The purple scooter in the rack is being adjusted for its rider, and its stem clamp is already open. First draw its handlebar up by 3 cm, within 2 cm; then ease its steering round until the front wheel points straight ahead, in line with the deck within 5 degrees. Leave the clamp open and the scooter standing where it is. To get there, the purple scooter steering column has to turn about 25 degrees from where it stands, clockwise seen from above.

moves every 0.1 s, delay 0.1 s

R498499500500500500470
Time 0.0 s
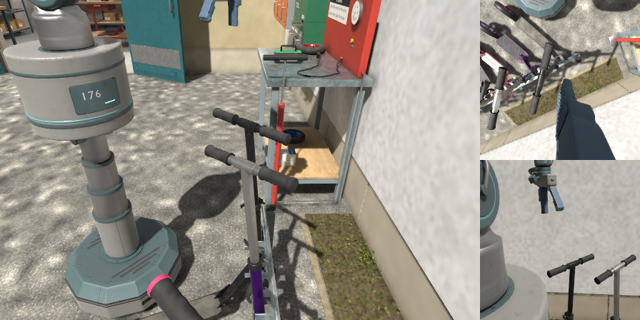C532 R493532484499600500569501572090e412417493

R498499492
R497501480500500499500
R495506465499500498500
R493512454499501498500
R493520449499501498500
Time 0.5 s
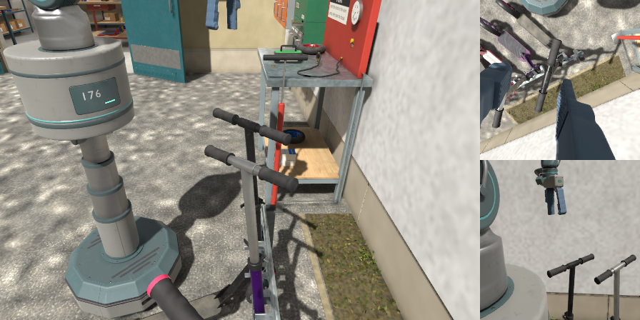C532 R492534475501600499569500572060e412417490

R493526450499501498500
R494531453498501498500
R494534456
R494537458498500498500
R494540460498500498500
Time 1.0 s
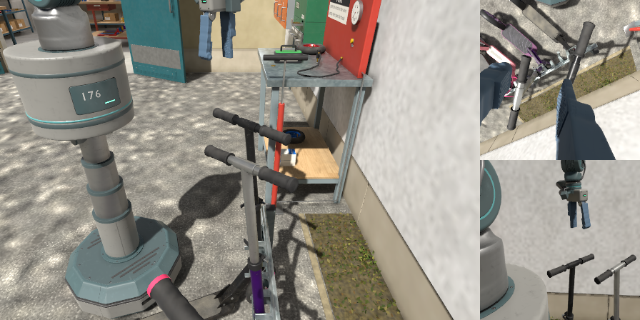C532 R489549451503600498570499571060e418422479

R495542463497501497500
R496544465
R497546468498501498500
R498548470498501498500
R499546475498501497500
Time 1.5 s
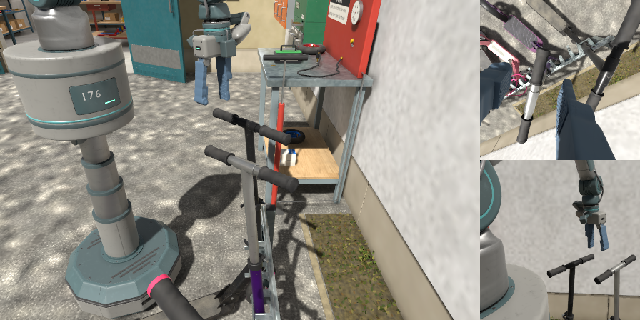C532 R488572433506600496571499570060e427434466

R500540480
R500531486498500498500
R500524490
R500514495
R500505498
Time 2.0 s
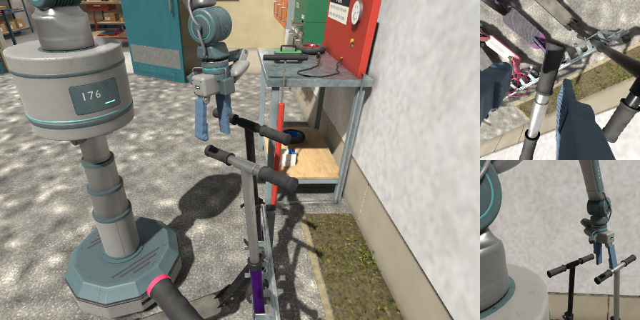C532 R488590424508599494571498570060e434446457

hold
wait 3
R498498500
hold
hold
R498498501
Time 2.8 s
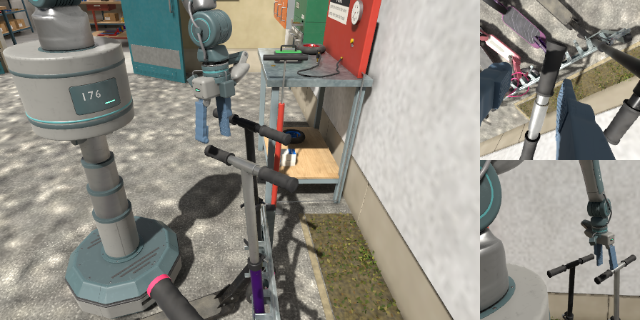C532 R488591424509599494571498570060e435447456

hold
hold
R501512500
R503525500
R503535500
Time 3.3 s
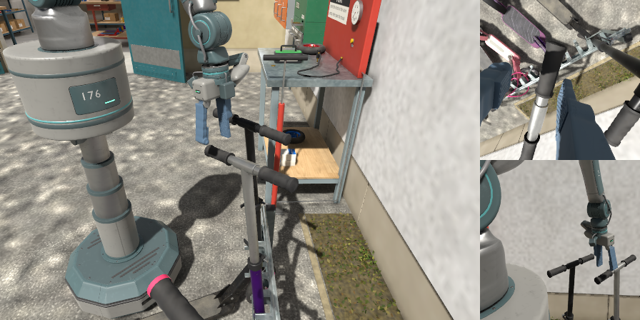C532 R488594424509599494571498570060e436448456

R502534499500500499495
R500529498
R498522496500500499488
R497513496
R496507496
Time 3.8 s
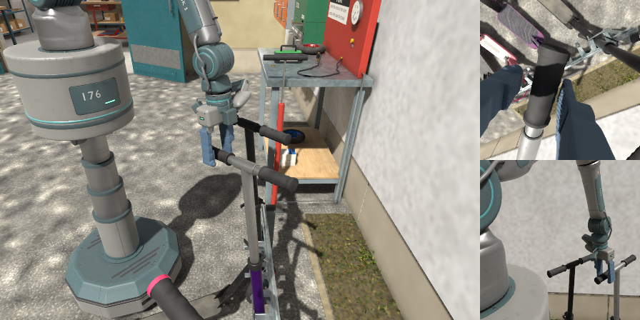C532 R490609423509599494571498570048e442461452

hold
hold
hold
R498499500500500500460
R498499500500500500460
R498499500500500500460
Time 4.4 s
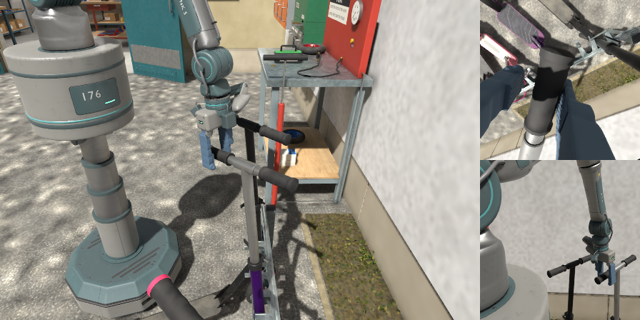C532 R489610422509599494571498570038e442462451

R498499500500500500473
hold
hold
hold
hold
R498494500
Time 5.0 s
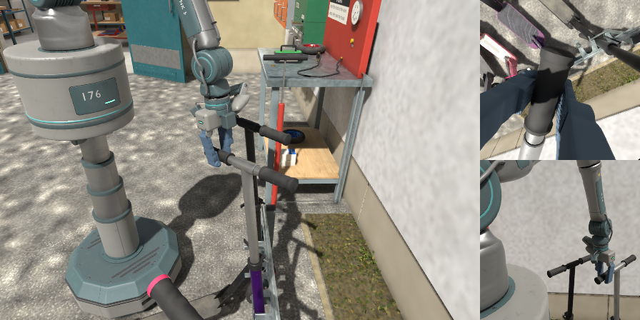C532 R489610422509599494571498570027e442462451

R497488500
R497481501
R496477501
R496475502
R497479501500501500500
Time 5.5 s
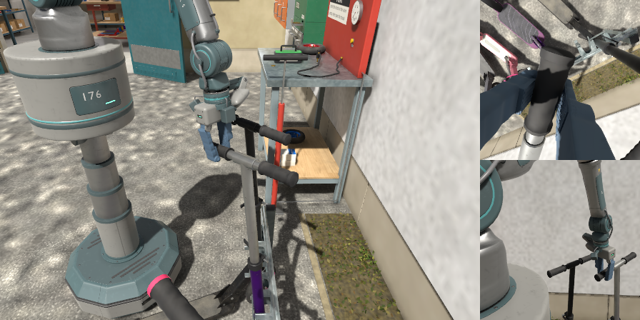C532 R489606423509599494571497571027e440459452

R501486503500505500500
R505491504501510500500
R510493507501516499500
R512493508501518499500
R514493508502520499500
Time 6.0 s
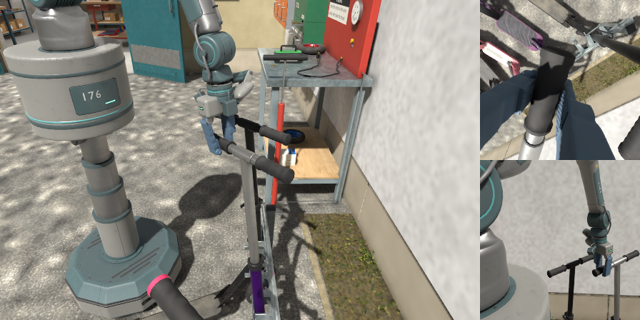C532 R491602425509599494580496559027e440456454

R514493506502519499500
R512493505502516499500
R509494504501512499500
R505494503501507500500
hold
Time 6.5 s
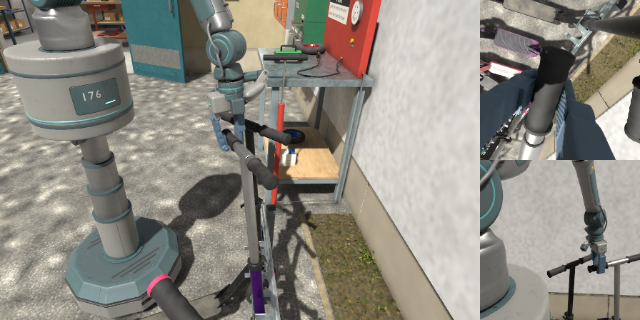C532 R498602427509599493593494535027e443458457

hold
hold
R498498500500500500533
hold
hold
hold
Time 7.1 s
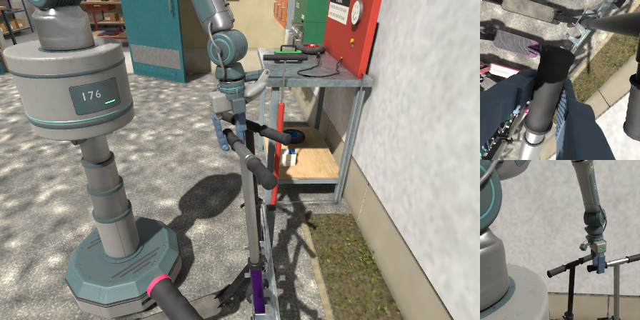C532 R498601427509599493594493534039e443458457

hold
hold
R499499500
R501494502
R503487503
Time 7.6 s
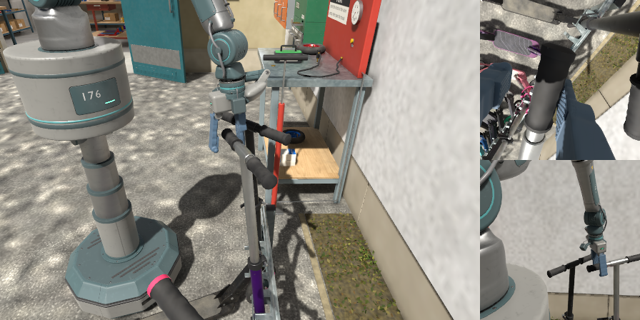C532 R498601427509599494594494534060e443458457

R502472504
R498459504
R495449504
R494448504
R495455503
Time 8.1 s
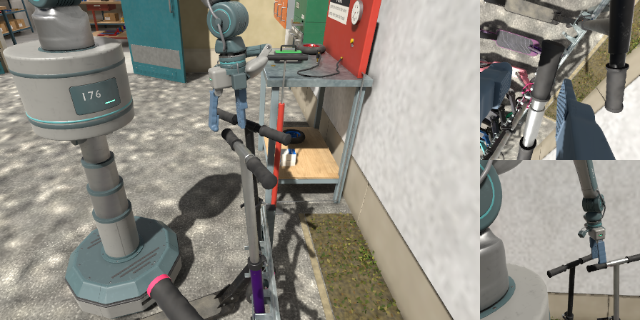C532 R498584429510599493594493534060e438448461

R496467502
R497482501
hold
hold
hold
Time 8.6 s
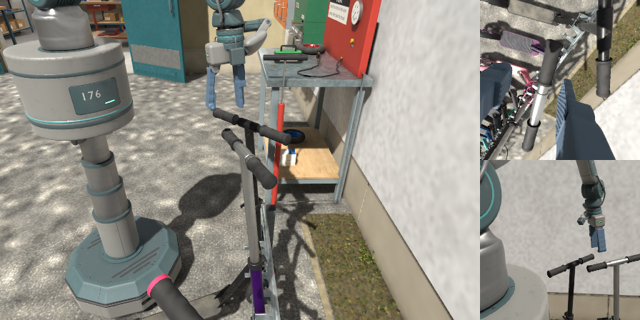C532 R497573430509599493594494534060e432439464

hold
hold
hold
hold
hold
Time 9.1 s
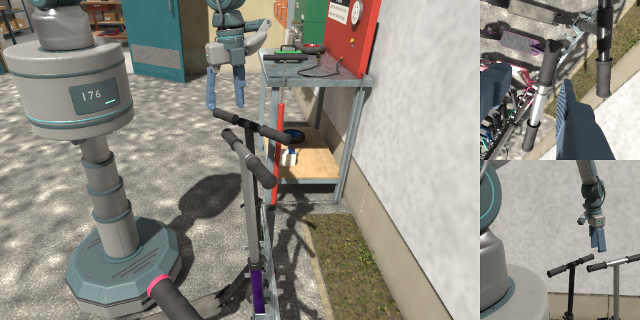C532 R497573430509599493594494534060e432439464

hold
hold
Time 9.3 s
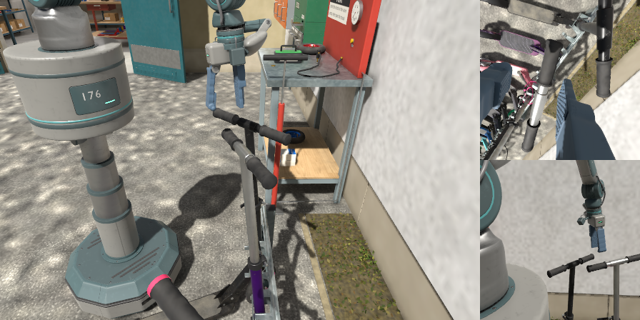C532 R497573430509599493594494534060e432439464

hold
hold
hold
hold
hold
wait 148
done
